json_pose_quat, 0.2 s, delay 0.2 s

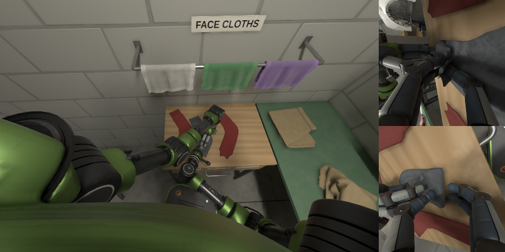R 372 20 826, 44 -11 -89, -87 20 -45, 24, tips 0 -21 145, 12 20 146, -12 20 147. L 422 8 831, -84 19 -52, 51 -11 -86, 0, tips 0 8 145, 12 -5 147, -12 -4 148. Base. Head 14 60. Camera 98 16 1637, 48 12 -87, 24 -97 0
{"right": {"position": [0.372, 0.020, 0.826], "rotation": [0.144, -0.603, 0.763, -0.184], "gripper": 0.024, "thumb": [0.000, -0.021, 0.145], "index": [0.012, 0.020, 0.146], "middle": [-0.012, 0.020, 0.147]}, "left": {"position": [0.422, 0.008, 0.831], "rotation": [0.384, -0.679, -0.545, 0.307], "gripper": 0.000, "thumb": [0.000, 0.008, 0.145], "index": [0.012, -0.005, 0.147], "middle": [-0.012, -0.004, 0.148]}, "base": [0.000, 0.000, 0.000], "head": [0.243, 1.046]}

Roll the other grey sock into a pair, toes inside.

{"right": {"position": [0.376, 0.019, 0.824], "rotation": [0.144, -0.603, 0.763, -0.182], "gripper": 0.017, "thumb": [0.000, -0.017, 0.145], "index": [0.012, 0.016, 0.146], "middle": [-0.012, 0.015, 0.147]}, "left": {"rotation": [0.385, -0.679, -0.545, 0.307], "thumb": [0.000, -0.019, 0.128], "index": [0.012, 0.018, 0.134], "middle": [-0.012, 0.021, 0.134]}}
